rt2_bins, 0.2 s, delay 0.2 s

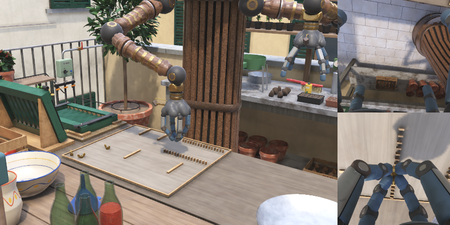R 614 40 104, 2 1 -100, -61 79 0, 11, tips 0 -16 178, 16 -1 178, 0 15 178, -15 0 178. L 395 549 404, 0 0 -100, 63 -77 0, 195, tips 0 110 179, 110 0 179, 0 -110 179, -110 0 179. Base. Camera 2085 582 728, -89 -35 -31, -37 93 1

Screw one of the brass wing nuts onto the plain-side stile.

0 105 88 138 127 127 126 255 128 128 128 128 128 128 128 128 128 128 128 128 128 128 128 128 128 128 0 128 128 128 128 128 128 128 128 128 128 128 128 128 128 128
